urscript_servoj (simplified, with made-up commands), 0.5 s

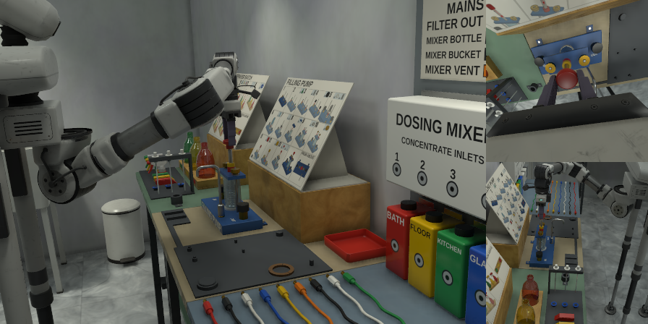R joints 31 115 -77 95 -63 99 -111, 688 180 236, 0 0 -100, -1 -100 0, 38. Torso joints 549. Base. Camera 315 -1135 485, 29 93 -23, 95 -31 -5
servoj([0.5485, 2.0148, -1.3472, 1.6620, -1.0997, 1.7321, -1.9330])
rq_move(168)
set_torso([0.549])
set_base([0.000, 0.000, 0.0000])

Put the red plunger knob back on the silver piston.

servoj([0.5539, 1.9848, -1.3728, 1.6960, -1.1277, 1.6994, -1.9227])
rq_move(255)
